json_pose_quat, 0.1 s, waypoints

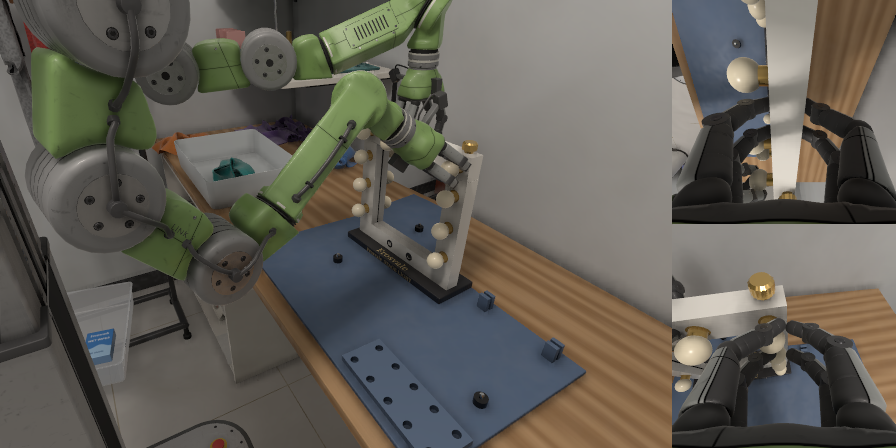R 599 -146 1096, 80 -7 -59, -8 -100 0, 0, tips 22 -5 144, 18 10 147, -18 10 146, -18 -18 149. L 642 4 1105, 4 0 -100, 100 5 4, 26, tips 19 23 144, 18 -19 144, -18 -19 144, -18 24 145. Base. Camera 40 -646 1391, 46 74 -50, 86 -52 2
{"right": {"position": [0.599, -0.146, 1.096], "rotation": [0.018, 0.891, -0.038, 0.452], "gripper": 0.000, "thumb": [0.022, -0.005, 0.144], "index": [0.018, 0.010, 0.147], "middle": [-0.018, 0.010, 0.146], "ring": [-0.018, -0.018, 0.149]}, "left": {"position": [0.642, 0.004, 1.105], "rotation": [0.017, 0.689, 0.725, 0.014], "gripper": 0.026, "thumb": [0.019, 0.023, 0.144], "index": [0.018, -0.019, 0.144], "middle": [-0.018, -0.019, 0.144], "ring": [-0.018, 0.024, 0.145]}, "base": [0.000, 0.000, 0.000]}

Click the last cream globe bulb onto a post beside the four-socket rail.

{"right": {"position": [0.607, -0.146, 1.096], "rotation": [0.018, 0.892, -0.039, 0.449], "gripper": 0.003, "thumb": [0.019, -0.010, 0.147], "ring": [-0.018, -0.009, 0.146]}, "left": {"position": [0.641, 0.005, 1.090], "rotation": [0.009, 0.689, 0.724, 0.008], "gripper": 0.012, "thumb": [0.018, -0.016, 0.122], "index": [0.018, 0.030, 0.108], "middle": [-0.018, 0.030, 0.110], "ring": [-0.018, -0.029, 0.108]}, "base": [0.000, 0.000, 0.001]}
